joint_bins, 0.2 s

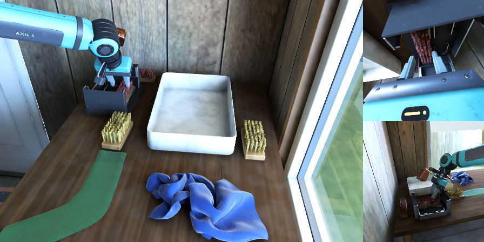R joints 10 -8 116 28 59 -71, 625 -7 89, 31 35 -88, -76 65 -1, 43. Base. Camera 264 -859 587, 48 65 -59, 81 -58 3

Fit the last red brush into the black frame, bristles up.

126 135 117 129 138 107 100 128 128 128
